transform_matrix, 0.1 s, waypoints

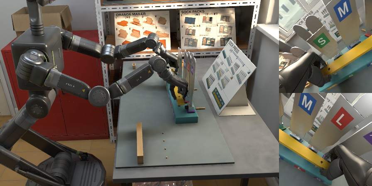R 709 -154 108, 4 0 -100, 100 1 4, 15, tips 15 25 124, 16 67 125, 6 45 62, -10 43 56, -22 42 51. L 704 151 107, 3 0 -100, -100 -2 -3, 15, tips 15 -26 124, 16 -67 125, 7 -45 63, -11 -43 56, -22 -42 51. Base. Camera 514 -1359 807, 0 88 -48, 100 -2 -4
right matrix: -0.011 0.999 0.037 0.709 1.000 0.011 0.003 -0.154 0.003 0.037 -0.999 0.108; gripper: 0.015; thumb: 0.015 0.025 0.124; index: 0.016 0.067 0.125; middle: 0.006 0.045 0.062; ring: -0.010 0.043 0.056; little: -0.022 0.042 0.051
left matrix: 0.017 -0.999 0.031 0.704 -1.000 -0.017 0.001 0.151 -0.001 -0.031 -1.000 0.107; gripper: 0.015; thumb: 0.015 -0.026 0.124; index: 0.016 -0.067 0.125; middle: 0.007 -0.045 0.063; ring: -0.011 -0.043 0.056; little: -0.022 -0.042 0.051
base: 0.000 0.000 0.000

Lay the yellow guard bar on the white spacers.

right matrix: -0.013 0.999 0.040 0.709 1.000 0.013 0.005 -0.153 0.005 0.040 -0.999 0.100; gripper: 0.001; thumb: 0.019 0.046 0.118; index: 0.018 0.047 0.119; ring: -0.011 0.043 0.056
left matrix: 0.012 -0.999 0.037 0.704 -1.000 -0.012 0.000 0.149 0.001 -0.037 -0.999 0.099; gripper: 0.000; thumb: 0.019 -0.047 0.118; index: 0.018 -0.048 0.119; middle: 0.007 -0.044 0.063; ring: -0.010 -0.043 0.056; little: -0.022 -0.041 0.052
